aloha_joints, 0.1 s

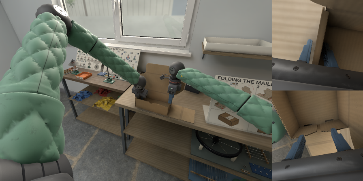R joints 81 1 -79 75 -102 98 153, 799 248 860, -1 0 -100, 99 17 -1, 63. L joints -49 133 17 110 71 -42 72, 776 482 782, 37 22 -90, 15 -97 -17, 27. Torso joints 544. Base. Camera 135 57 1326, 69 50 -52, 58 -81 0
[-0.852, 2.323, 0.303, 1.917, 1.241, -0.736, 1.248, 0.24, 1.415, 0.019, -1.383, 1.311, -1.772, 1.706, 2.663, 0.58, 0.544, 0.000, 0.000, 0.000]

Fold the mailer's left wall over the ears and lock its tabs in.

[-0.841, 2.301, 0.292, 1.922, 1.197, -0.732, 1.265, 0.24, 1.430, 0.077, -1.388, 1.368, -1.751, 1.702, 2.377, 0.58, 0.544, 0.000, 0.000, -0.001]
